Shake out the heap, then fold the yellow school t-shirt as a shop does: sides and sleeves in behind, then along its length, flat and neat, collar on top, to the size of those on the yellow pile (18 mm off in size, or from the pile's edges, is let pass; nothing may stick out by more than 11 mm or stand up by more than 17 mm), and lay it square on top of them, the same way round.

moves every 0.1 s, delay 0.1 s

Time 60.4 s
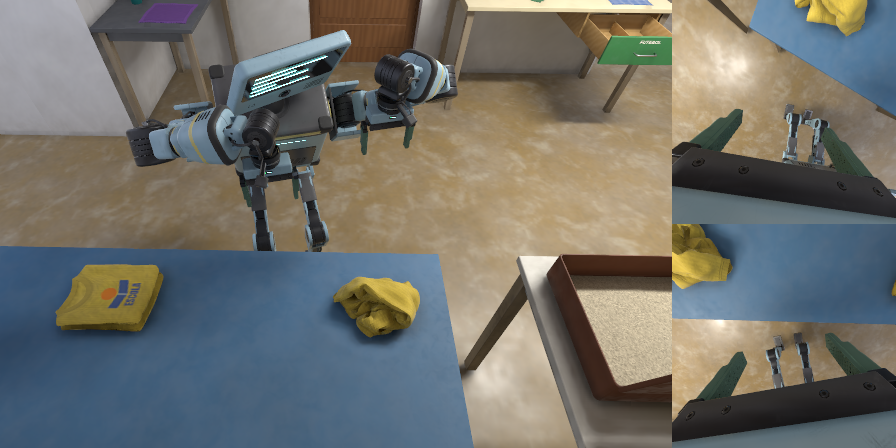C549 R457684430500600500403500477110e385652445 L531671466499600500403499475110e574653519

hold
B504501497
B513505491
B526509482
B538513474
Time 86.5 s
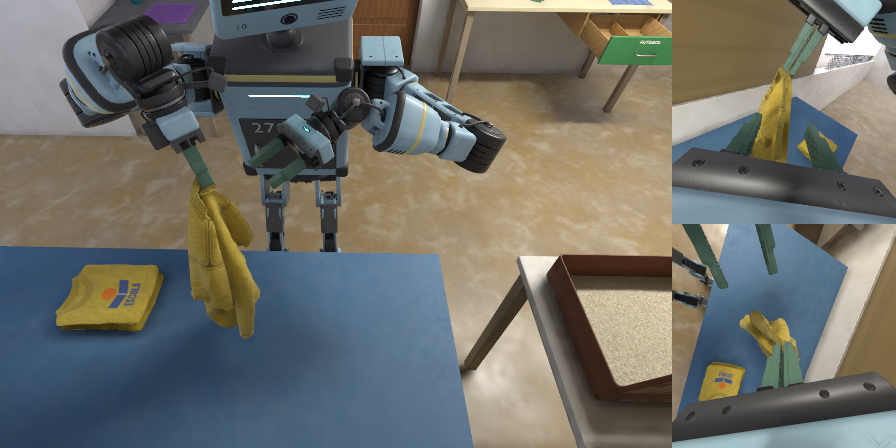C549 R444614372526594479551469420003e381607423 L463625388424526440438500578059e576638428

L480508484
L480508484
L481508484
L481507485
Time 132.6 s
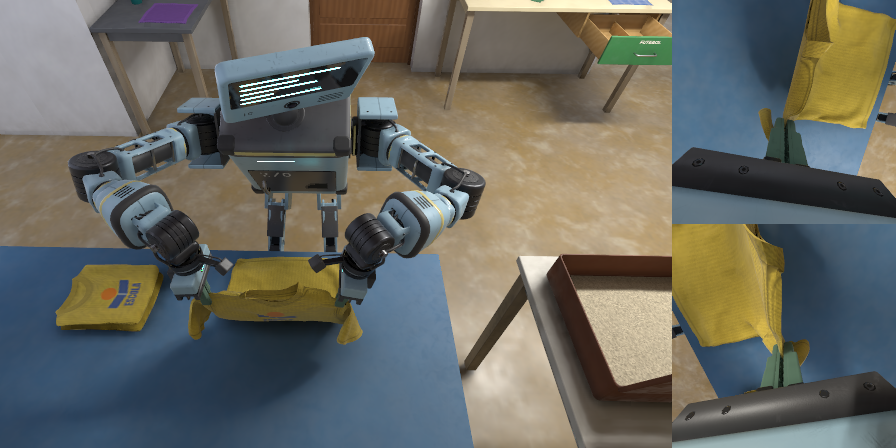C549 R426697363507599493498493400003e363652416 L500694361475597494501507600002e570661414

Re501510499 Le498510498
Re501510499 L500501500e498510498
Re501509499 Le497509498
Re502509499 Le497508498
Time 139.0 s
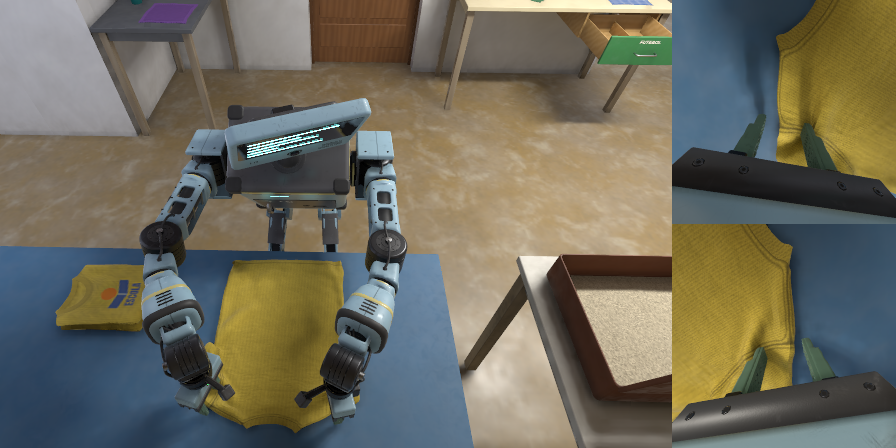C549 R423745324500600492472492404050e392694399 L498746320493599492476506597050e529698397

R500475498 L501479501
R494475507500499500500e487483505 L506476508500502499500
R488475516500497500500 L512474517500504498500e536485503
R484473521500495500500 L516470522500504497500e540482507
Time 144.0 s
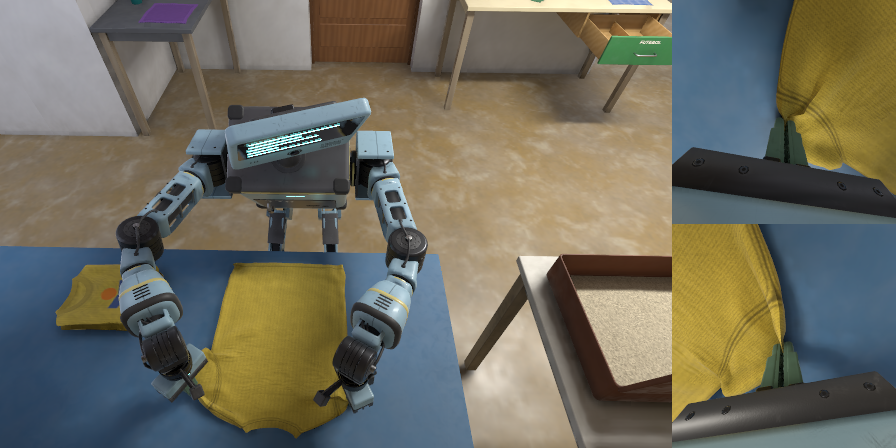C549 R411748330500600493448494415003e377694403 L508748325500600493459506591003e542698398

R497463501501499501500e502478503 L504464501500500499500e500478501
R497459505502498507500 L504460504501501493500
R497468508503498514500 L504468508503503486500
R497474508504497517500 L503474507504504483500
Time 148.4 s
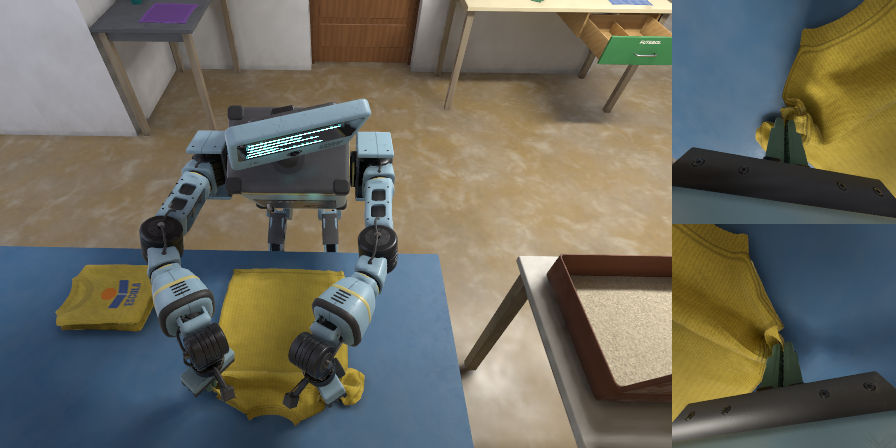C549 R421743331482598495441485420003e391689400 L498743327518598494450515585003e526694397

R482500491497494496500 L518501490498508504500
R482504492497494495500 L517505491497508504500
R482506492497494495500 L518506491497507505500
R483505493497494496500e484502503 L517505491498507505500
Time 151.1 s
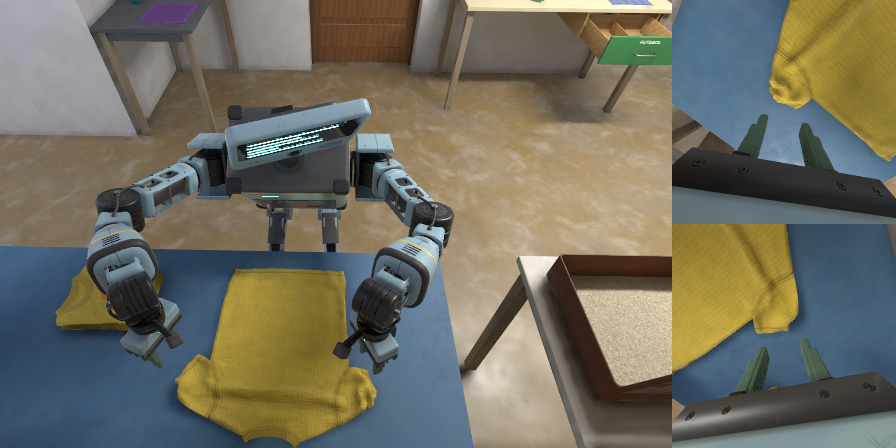C549 R405710340499600490463491408044e369674410 L518710337500600491453508588044e556679405

hold
R500501499
hold
B504505500
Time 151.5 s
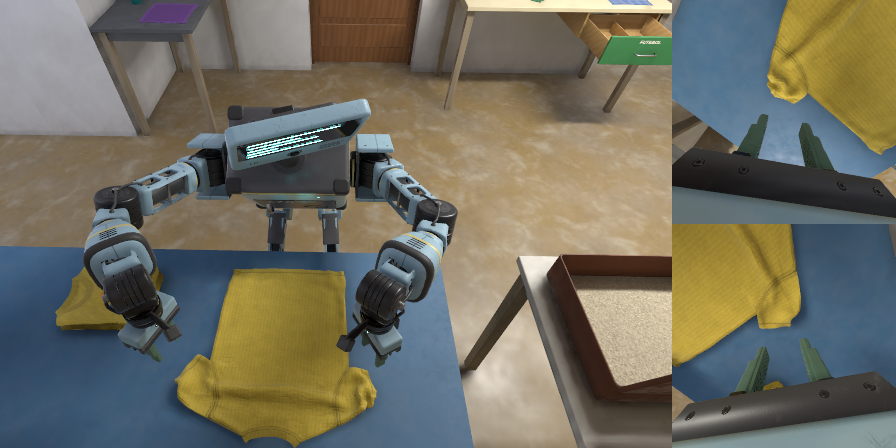C549 R405708341499600491463492407044e369673411 L519708338500600492452507587044e557678406

L500500500 B510513500
B517521500
B521526500
B521526500
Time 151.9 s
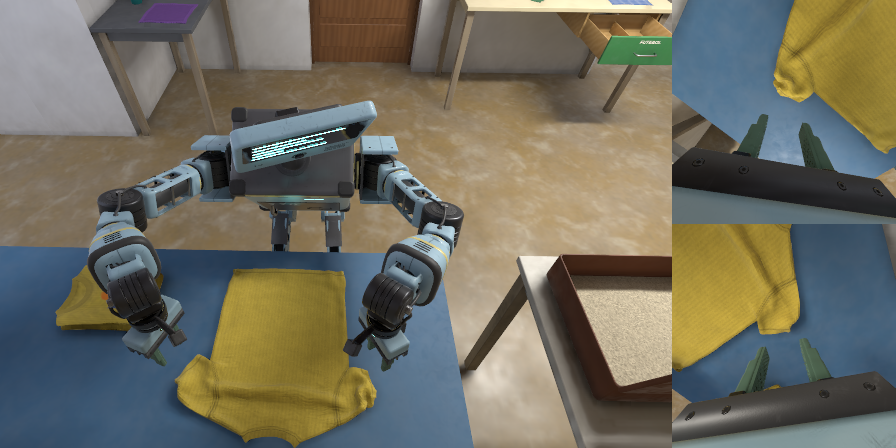C549 R409708337500600491463492407044e374673407 L523708335500600492452507587044e562678402

B518522499
B512515499
R498500501500500499500
hold
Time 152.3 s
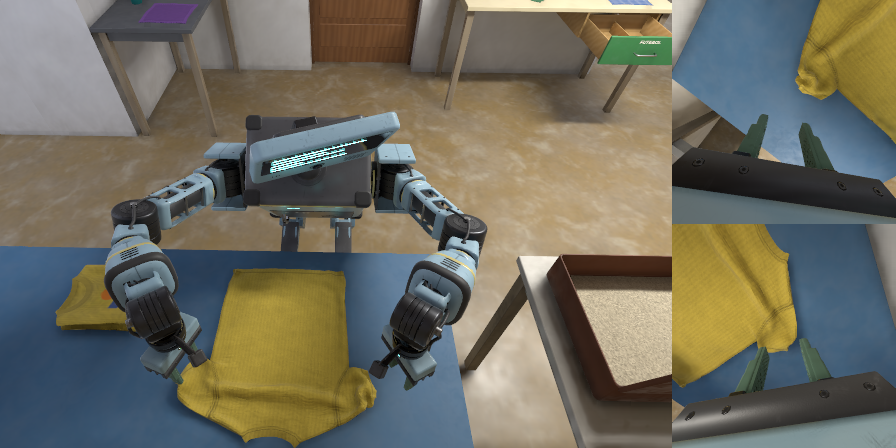C549 R419708329499600491463492407044e384673399 L533708327500600492452507587044e571678393

hold
hold
hold
hold
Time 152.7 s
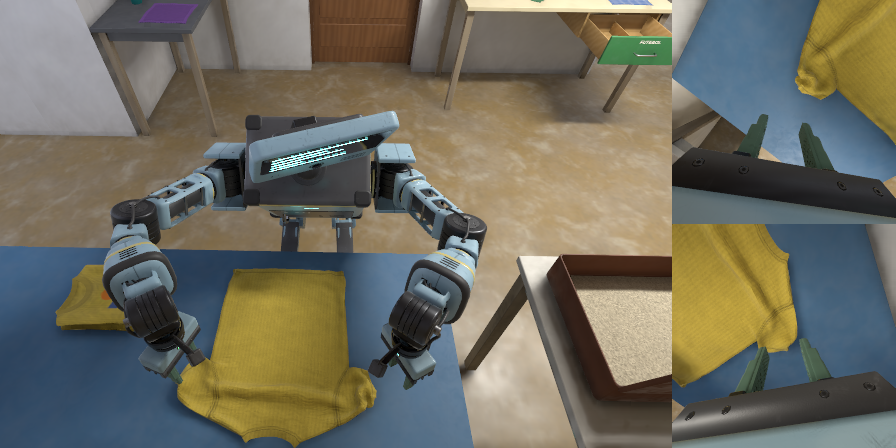C549 R419708329500600491463492407044e383674399 L533708327500600492452507587044e571678394

hold
hold
hold
R514503515501505500494 L498505501500493501494
R528507530501511499500 L496510503501486501500
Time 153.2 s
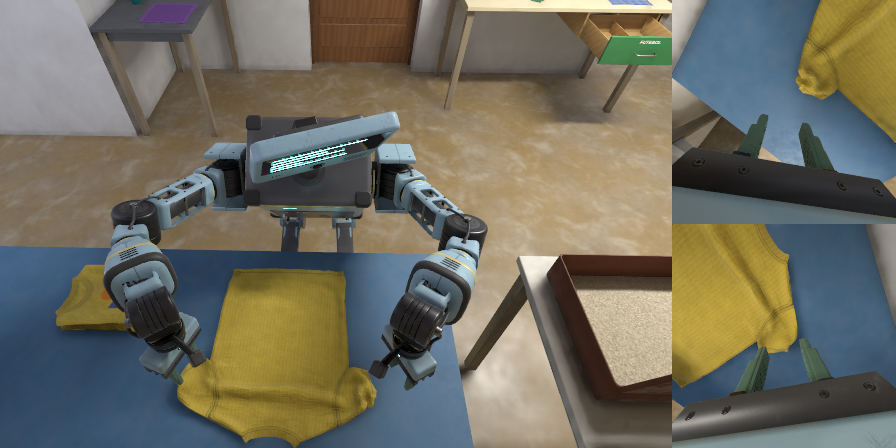C549 R419708329500600491463492407044e383674399 L533708327500600492452507587044e571678394

R533507535501513499500 L496511504501484501500
R533507535502513500500e497495504 L495510503501484501500
R533508535502513499500e501493502 L495511503501483502500
R533508535502513499500 L495512503501483502500
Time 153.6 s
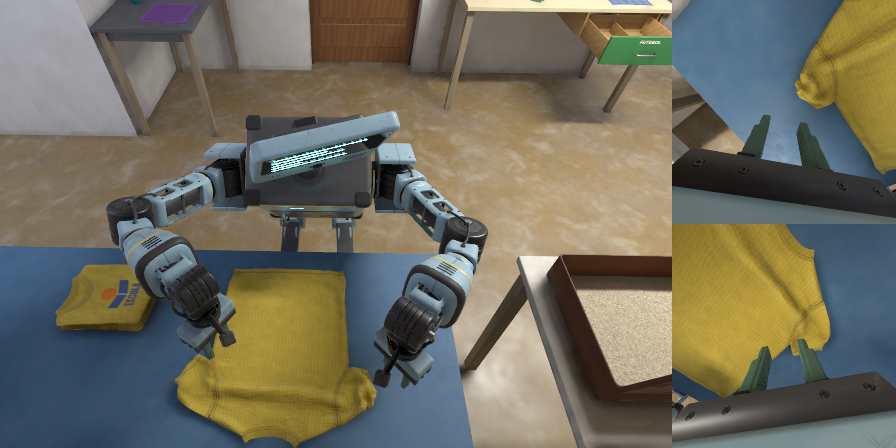C549 R434712345499600493445494417038e380673401 L531713328500600493431505572038e572680393

R533508535502513499500 L496512503501484501500
R533507535502513499500 L496511503501484501500
R533507535502513499500 L495511504501484501500
R533507535502513499500e513492497 L495511504501484502500e500502501
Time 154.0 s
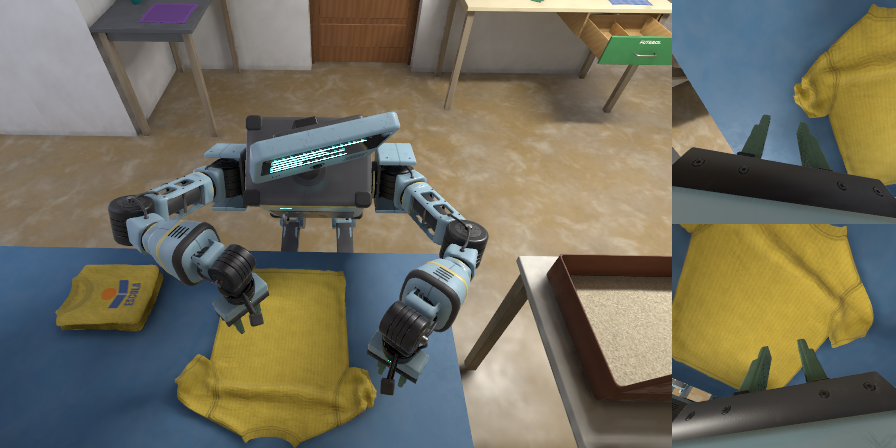C549 R448715360499600496429496429038e382671400 L529718329499600495415502552038e573683393

R533508535502513499500e516491497 L495511503501483502500
R532508534502512499500e517492497 L496510503501483501500
R532508534503512499500e518500493 L496511503501484501500
R533508534502513499500e521505490 L495511503501484502500
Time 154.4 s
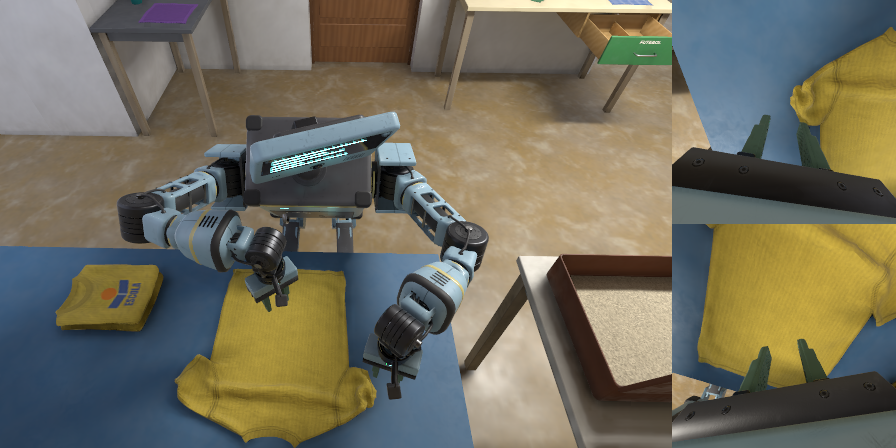C549 R463719376499600498417499444038e389667399 L527723331499600496404500529038e573685393

R532510530501514500500 L495511503501484502500
R532512527501514501500 L496512503502484501500
R531513525500514501500 L495511503501484501500
R531513525500513501500 L495511503501484502500
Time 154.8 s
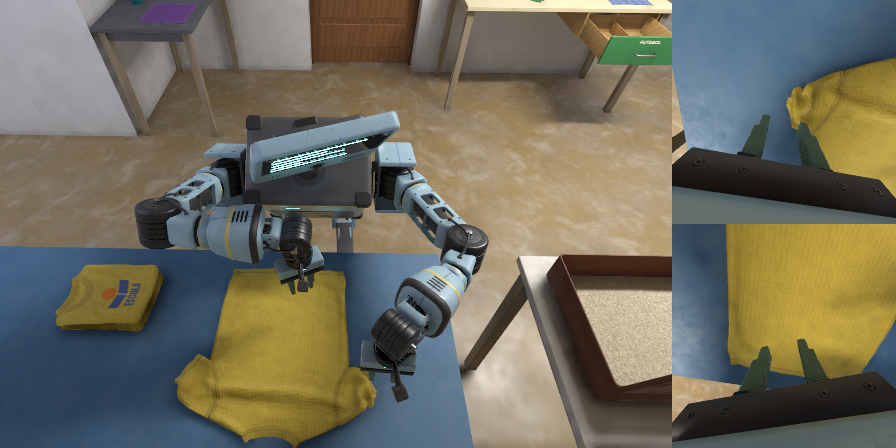C549 R477724389498600500407499462038e400668396 L525728332497600498400497504038e574687392

R531513525500513501500 L495511503501483502500
R531513525500514501500e533505495 L496511503501484501500
R531513525500514501500e535509495 L495511503501484501500
R532514525500514501500e536504499 L495510503501485501500
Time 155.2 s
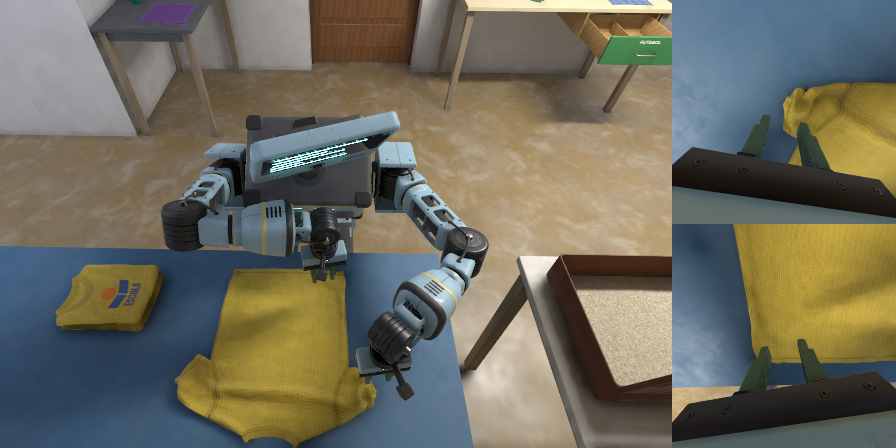C549 R489729398497600500402497480038e415667394 L523733333496600498402495482038e575690392

R532514526500513501500e538498504 L497506502501491501500
R529512524500512501500e536498506
R517507515500508500500e522500504
Re506501501
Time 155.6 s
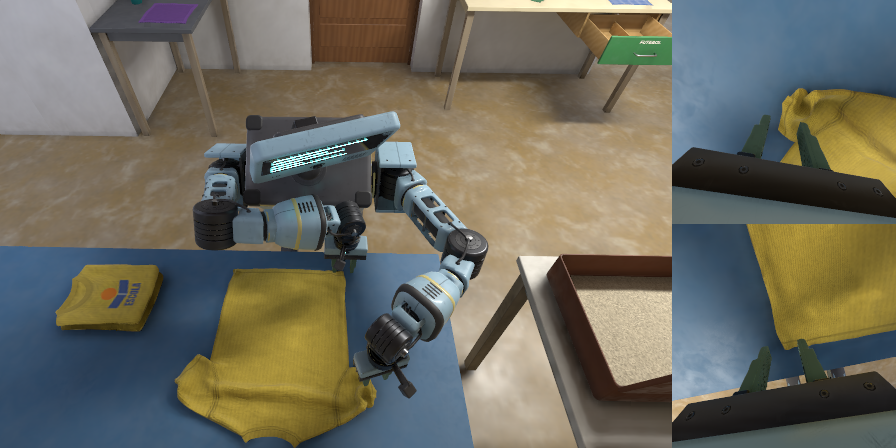C549 R504735410494600500400494501038e431668395 L521735334495600499405495468038e575691392

R500500499
R500500499500500500500
hold
R499503500 L500503500
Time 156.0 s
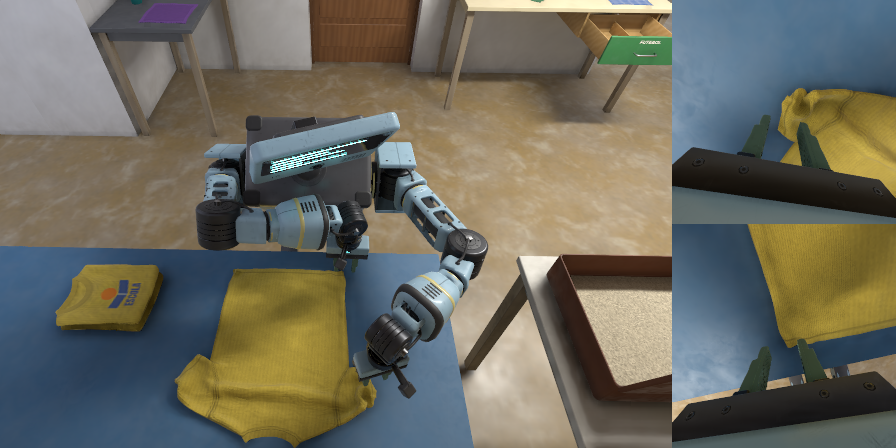C549 R504735411495600500400495502038e433668395 L521735334495600499405495468038e575691392

R498518497 L499519499e501505500
R496533494 L498533499
R497529496 L499528499
R499516499 L500516499
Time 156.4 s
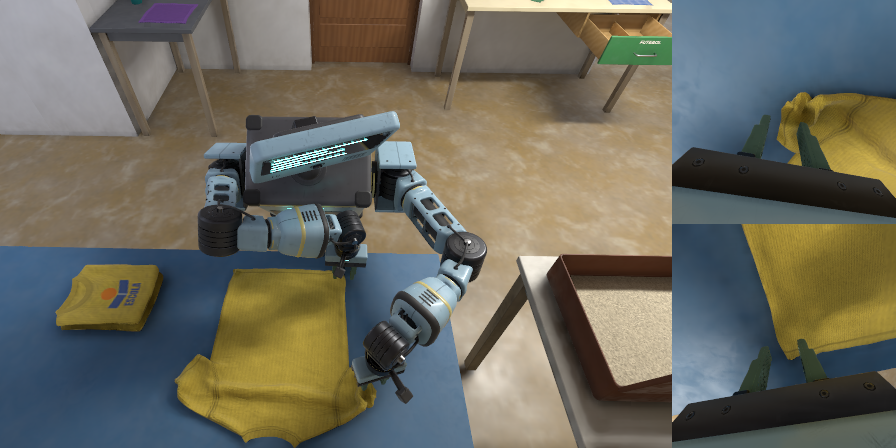C549 R503745409494600500400494502038e433672394 L521745334495600499405495468038e575694392

R500509500 L500508500
R500509500 L500508501
R500506500 L500506500
hold
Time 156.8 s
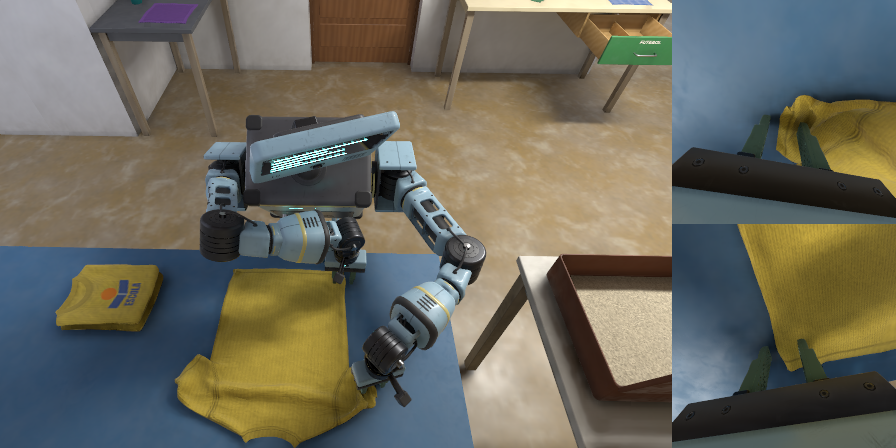C549 R503749409495600500400495502038e433675393 L521749334495600499405495468038e575697392

hold
hold
R497501500500500500497 L499502499500500500497
R494502500 L497503499
R493502500500500500497 L496503499
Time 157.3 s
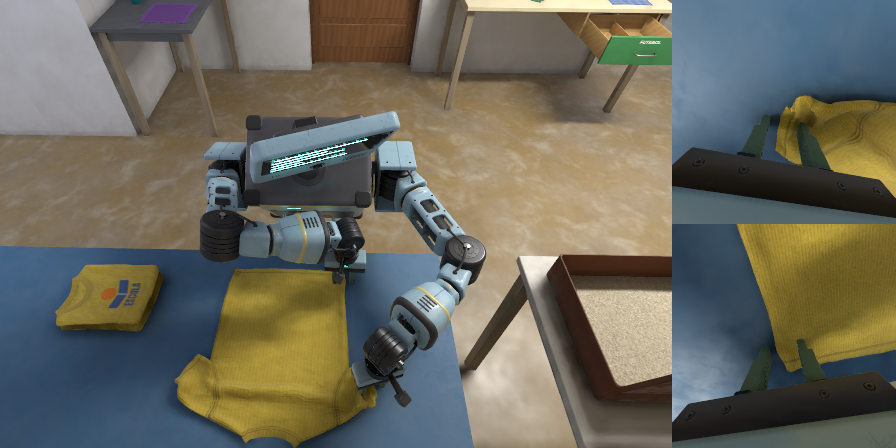C549 R503749409495600500400495502036e433675393 L521749333494600499405494468038e575697392

R494501500 L497502499500500500497
R495501499500500500497 L497502499
R496502499 L498503499500500499497
R497502500500500500497
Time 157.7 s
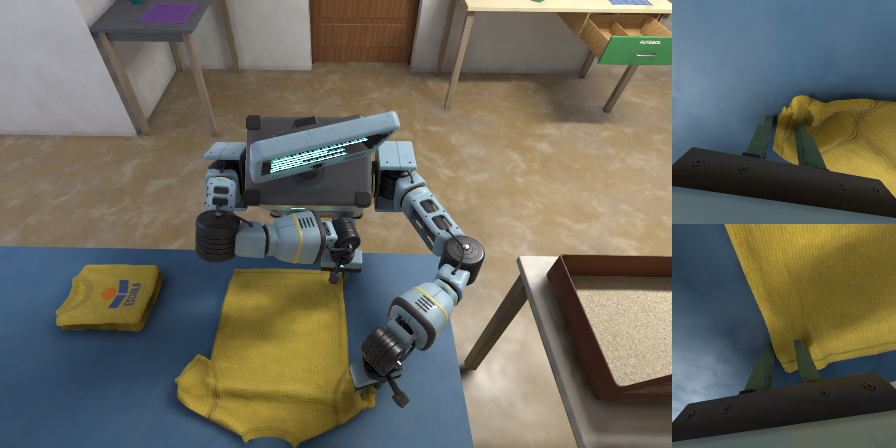C549 R500749409495600500400495502029e431675392 L519749333494600498405494468032e574697391

L500502500500500500497
R500502500500500500497
L500503500501500500497
R500502499500500500497
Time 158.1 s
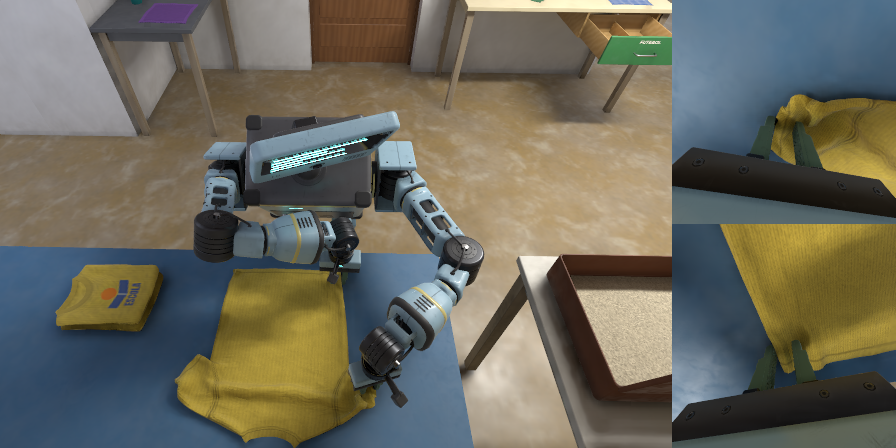C549 R499749409495600500400495502023e430675392 L519749333494600498405494468026e574697391

L501503500500500499497
R501502499500500499497
L501503500501499500497
R501502500500500500497
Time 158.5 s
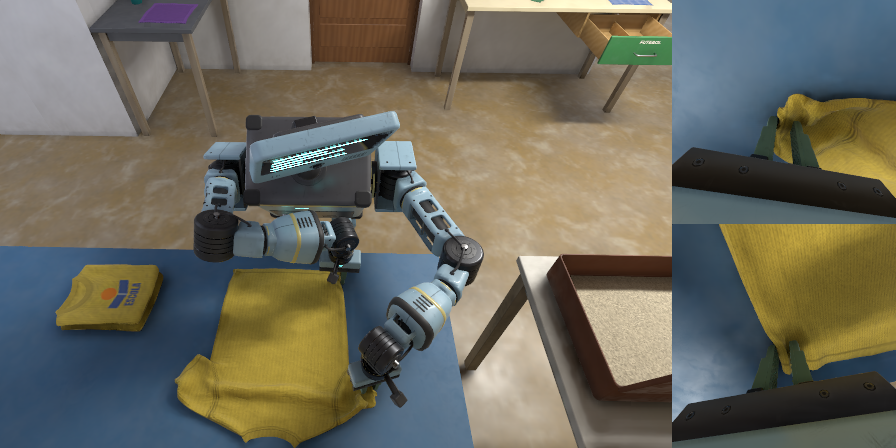C549 R499749409495600500400495502017e430675392 L519749333494600498405494469020e574697391

L501503500500500499497
R501502500500500500497 L501503500500500499500
L502503500501500500497
R500502499500500499497 L502503500501500500500
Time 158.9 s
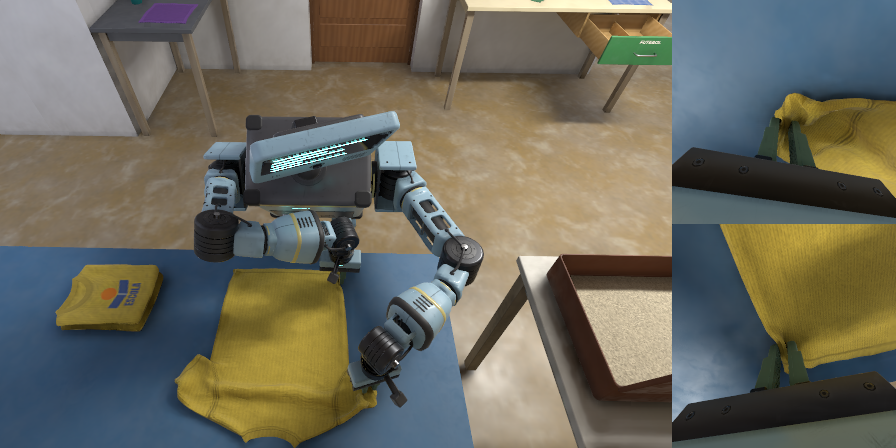C549 R499749409494600500400494502012e430675392 L519749333494600498405494468015e574697391

L502503500500500499497
R501502499501500500497
L501503500501500500497
R500502500500500500500
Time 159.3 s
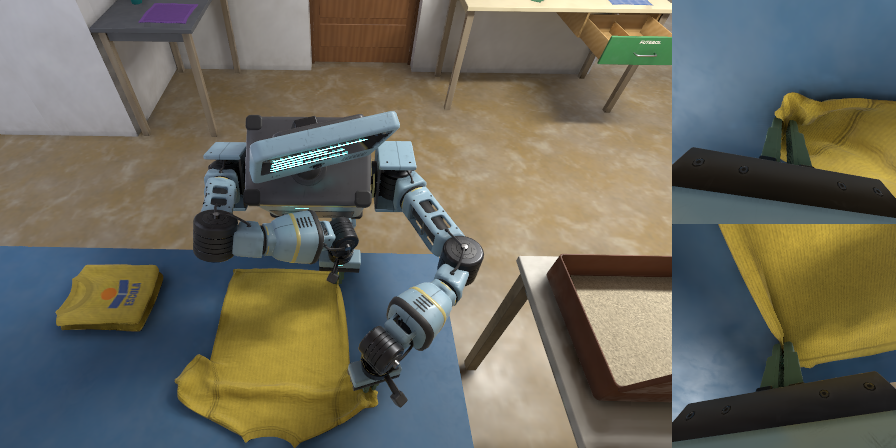C549 R499749409495600500400495502003e430675392 L519749333494600498405494468009e574697391

R500502500
hold
R500502500500500500496
L501503499500500499496
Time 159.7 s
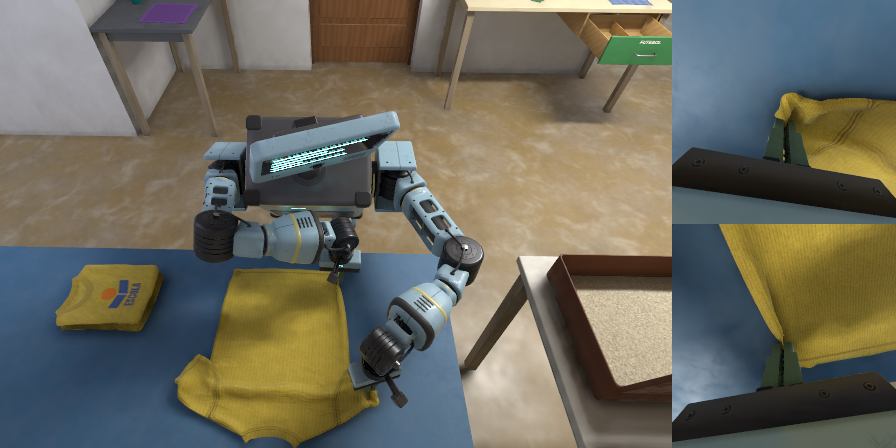C549 R499749409495600500400495502003e430675392 L519749333494600498405494468004e574697391

L501503499500500499497
R500502499500500500508
R500502499500500500490
hold
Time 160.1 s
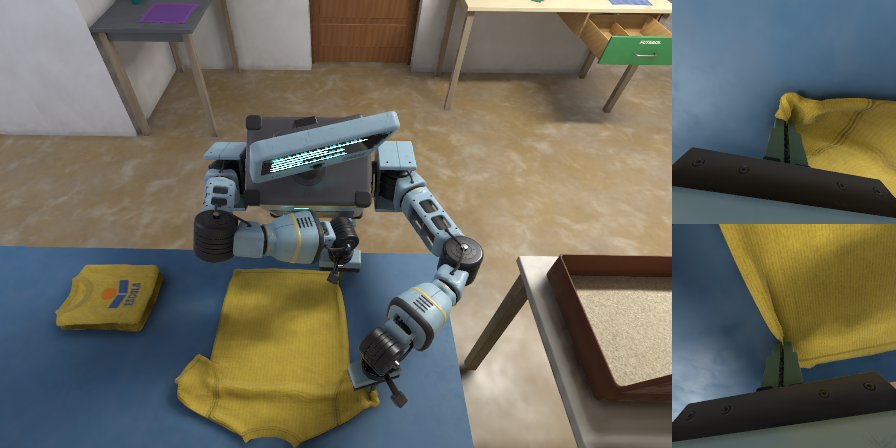C549 R499749409495600500400495502003e430675392 L519749333495600498405494468003e574697391

hold
hold
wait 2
R499494500500500499500 L498488500
R498486500 L494473500500502500500
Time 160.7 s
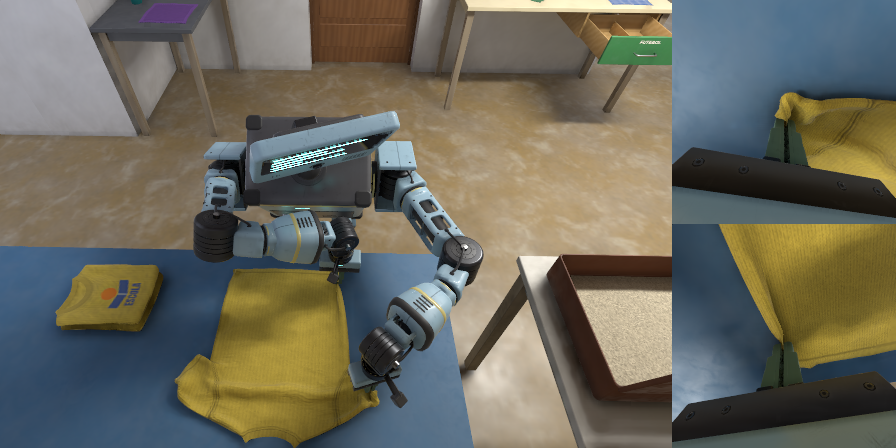C549 R499749409495600500400495502003e430675392 L519748333495600498405494468003e574697391

R495484499500500498500e488490502 L487467500498504500500e490481498
R493485500500500496500e482491501 L481470500498506500500
R490487500500500495500e478494500 L475474500498508500500
R488489500500500494500e475496500 L470477500497509499500
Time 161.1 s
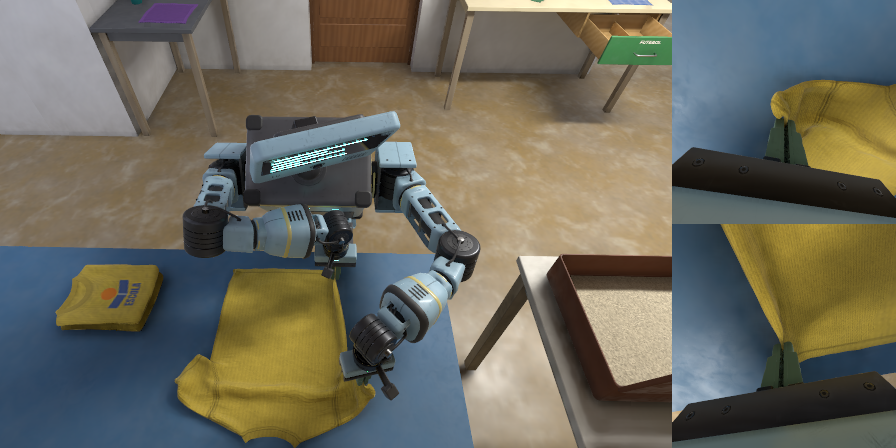C549 R497742409500600500400500502002e425671393 L512735333494600496403494475003e570691390

R486490500500500493500e471496501 L465480500496511499500
R485491500500500492500e468499501 L461483501496512500500
R484493500500500492500 L458487501496513500500
R483495500500500492500 L457492500495514499500
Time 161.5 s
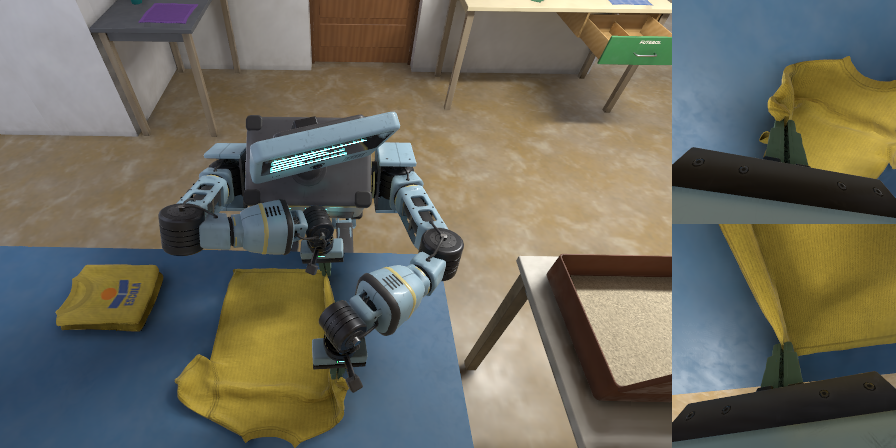C549 R490738409511599499401511502002e413670393 L496726333494600492400494492003e558686388

R483497500500500491500 L457498500495514498500
R483500500500500491500 L457501501495514499500
R483502500500500492500 L458506501495513499500e468500500
R484504500500500492500 L460511501496513498500e467502502
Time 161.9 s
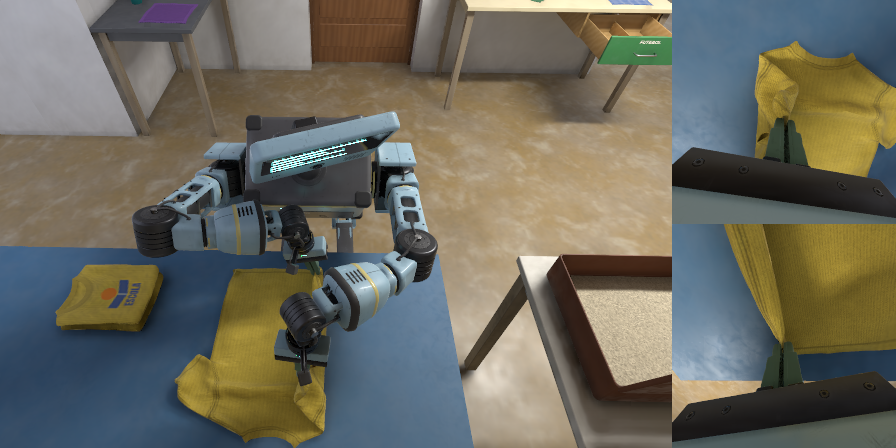C549 R483737409524597499403524502002e397673394 L477726333494599486401496514003e543685387

R486506501500500493500 L464515500496512498500e469504502
R488508500500500494500 L468519500496510499500e473508501
R490510500500500495500 L474521500497508499500
R492511500500500495500 L479524501498507499500
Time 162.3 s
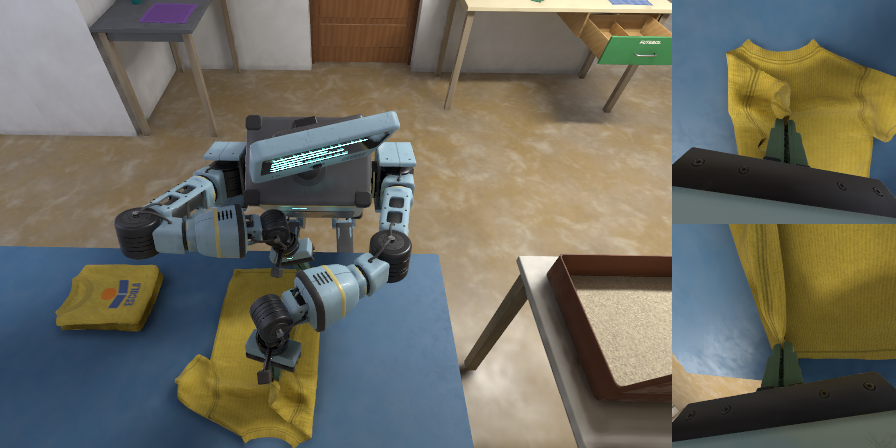C549 R477740409533594499406533502002e384678397 L462733333494598481405500530003e530687387

R494512500 L486528501498505499500
R497512500500501498500 L491527501
R499508500 L496517500500501500500
hold
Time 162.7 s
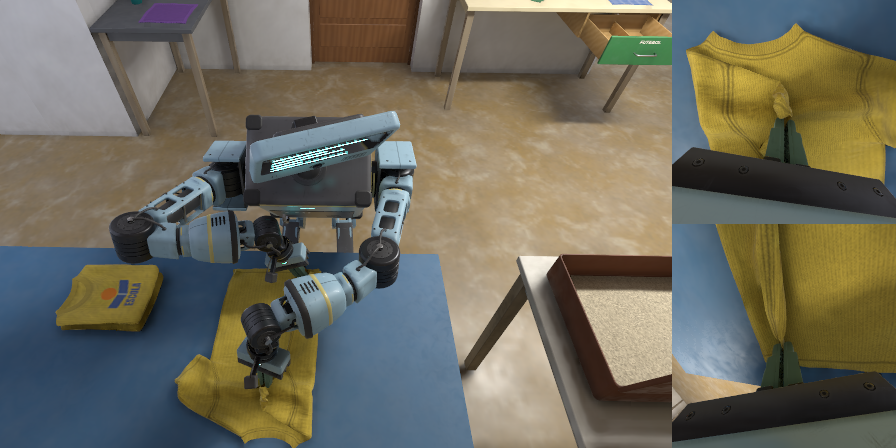C549 R475745409537593499407538502002e379683398 L456744333495598480407502536003e524693387

hold
hold
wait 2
Le502504500
Le500509499
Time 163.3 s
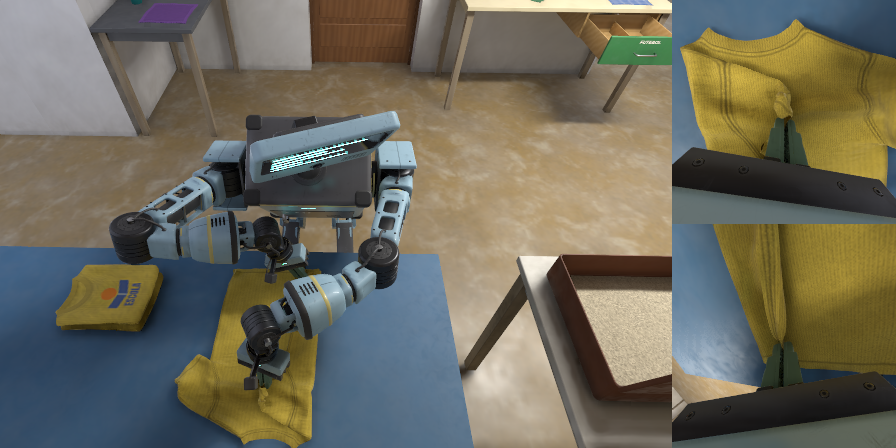C549 R474746409537593499407537502002e379684398 L456744333494598480407502536003e524694387

Le500514499
L500500500e500515500
R499500500500500500526 L499500500500499500525e499513501
R496498500 L495499501500495501500e495508502
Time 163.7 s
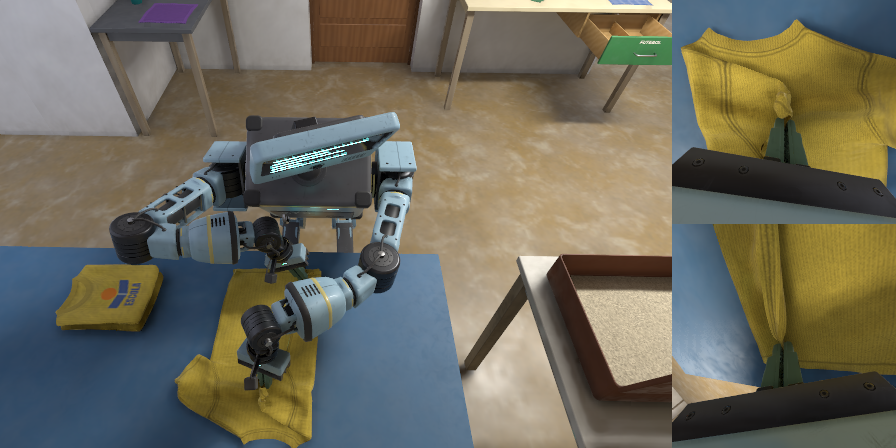C549 R474746409537593499407537502002e379684398 L456744333494598480407502536003e524699387

R492498501 L491500502500491502500
R491497500 L490499503500490502500
R491497500 L491499504500489502500
R491497500 L491498503499489503500
